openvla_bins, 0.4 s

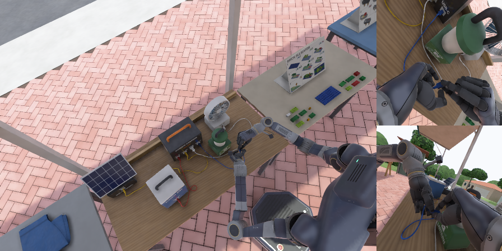R 338 146 1343, -35 81 48, -85 -6 -52, 0, tips 16 36 125, 16 55 126, 6 45 63, -10 43 56, -22 42 51. L 346 161 1355, 62 -52 59, 54 -26 -80, 16, tips 17 -25 106, 17 -69 107, 6 -43 74, -10 -40 66, -21 -39 59. Base. Camera 1426, -13 -48 -87

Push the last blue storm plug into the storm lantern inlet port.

128 128 128 128 128 128 1 129 128 127 128 128 128 128 128 128 128 128 128 128 128 128 128 127 128 128 128 128 42 128 128 128 128 128 128 128 128 128 129 128 129 128 128 128 128 128 128
